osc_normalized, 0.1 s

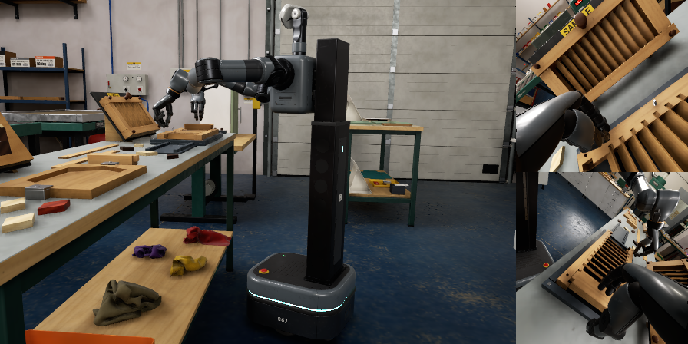R 618 -40 958, 3 -10 -99, -39 91 -10, 56, tips 17 11 124, 27 83 125, 6 83 125, -13 40 67. L 574 299 932, -10 -4 -99, -92 -39 11, 0, tips 16 -40 123, 24 -52 125, 6 -50 124, -13 -41 60. Base. Camera -727 1844 1051, 46 -87 -17, -88 -47 2

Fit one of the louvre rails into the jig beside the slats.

[0.000, 0.000, 0.000, 0.000, 0.000, 0.000, -0.17, 0.000, 0.000, 0.000, 0.000, 0.000, 0.000, 0.000, 0.000, 0.000, 0.000, 0.000, 0.000, 0.006, -0.002, -0.038, 0.022, -0.018, 0.000, 1.00, 0.000, 0.000, 0.000, 0.000, 0.000, 0.000, 0.000, 0.000, 0.000, 0.000, 0.000, 0.000, 0.000, 0.000, 0.000]
